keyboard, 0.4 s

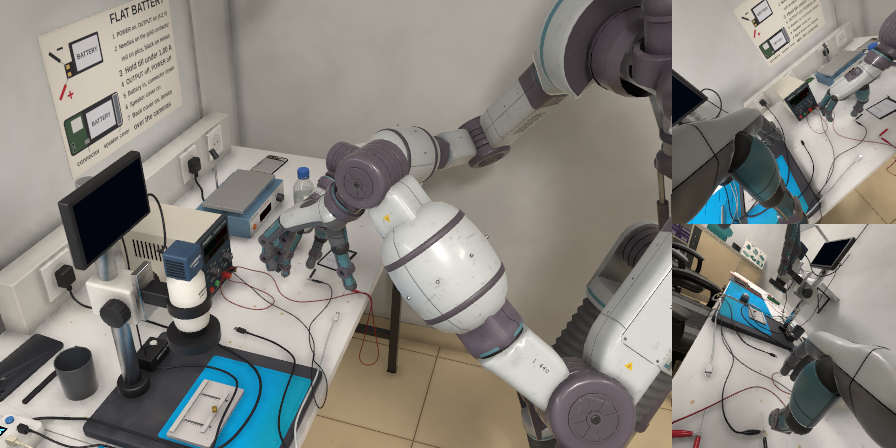R -83 806 1119, -23 95 -19, -69 -30 -67, 61, tips 21 17 153, 30 99 155, 6 99 155. L -41 638 872, 0 100 0, 88 0 -47, 119, tips 21 14 152, 30 -130 154, 6 -130 154. Base. Camera 872, 0 53 85, 100 0 0

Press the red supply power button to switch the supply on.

R> a13 r3 s17 k1 e16 j3 x1
